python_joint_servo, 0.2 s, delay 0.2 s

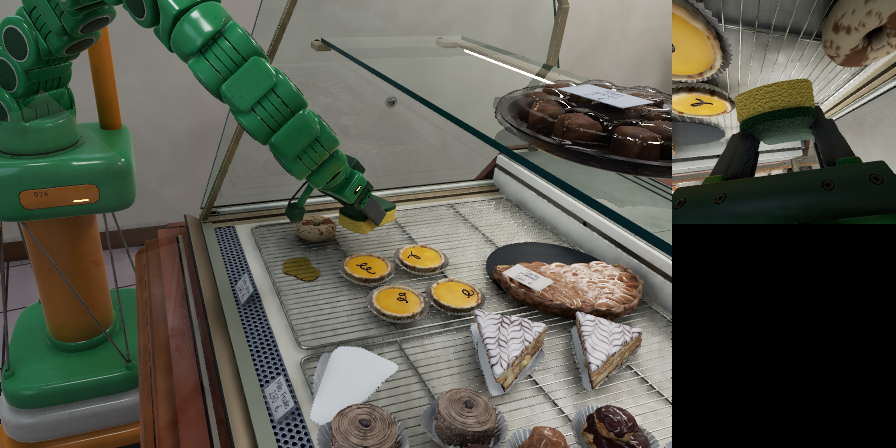R joints -47 19 11 17 37 19 -107, 550 593 82, -29 62 -73, -91 -42 0, 54. Camera 1388 240 528, -83 30 -47, 32 95 4
arm.servo_j([-0.822, 0.324, 0.194, 0.294, 0.649, 0.339, -1.876])
arm.gripper.move(0.054)

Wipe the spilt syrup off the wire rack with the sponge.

arm.servo_j([-0.790, 0.279, 0.228, 0.359, 0.667, 0.237, -1.784])
arm.gripper.move(0.053)
